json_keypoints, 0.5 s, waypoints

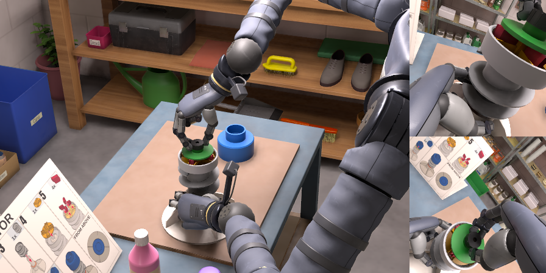R 495 8 224, 1 0 -100, 92 39 1, 18, tips 10 28 124, 25 62 125, 6 60 124, -10 43 56, -22 42 51. L 491 16 72, 18 -83 -53, -98 -21 0, 59, tips 16 -11 124, 24 -85 125, 7 -85 125, -10 -43 56, -22 -42 51. Base. Camera 17 1151 1040, 31 -78 -54, -94 -35 -4
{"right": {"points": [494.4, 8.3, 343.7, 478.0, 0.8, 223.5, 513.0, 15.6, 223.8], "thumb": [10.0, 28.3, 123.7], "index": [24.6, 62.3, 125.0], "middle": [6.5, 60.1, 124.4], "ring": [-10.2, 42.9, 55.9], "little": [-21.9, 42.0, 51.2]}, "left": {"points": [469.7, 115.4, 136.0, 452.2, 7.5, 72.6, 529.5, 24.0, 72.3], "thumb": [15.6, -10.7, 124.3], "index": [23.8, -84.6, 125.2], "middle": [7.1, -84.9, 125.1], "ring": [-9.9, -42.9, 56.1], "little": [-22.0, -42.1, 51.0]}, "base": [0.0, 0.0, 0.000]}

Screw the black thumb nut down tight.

{"right": {"points": [493.9, 9.5, 343.5, 468.9, -1.5, 223.4, 520.5, 20.3, 223.7], "thumb": [13.8, 19.8, 123.8], "index": [24.7, 71.0, 125.1], "middle": [6.5, 72.2, 124.5], "ring": [-10.2, 39.9, 58.9], "little": [-20.9, 40.0, 56.2]}, "left": {"points": [469.2, 114.7, 135.3, 459.1, 8.4, 71.9, 521.6, 21.9, 71.6], "thumb": [17.0, -42.9, 117.6], "index": [22.0, -67.7, 123.2], "middle": [6.6, -68.0, 122.1], "ring": [-10.0, -43.2, 56.1], "little": [-21.5, -41.7, 51.3]}}
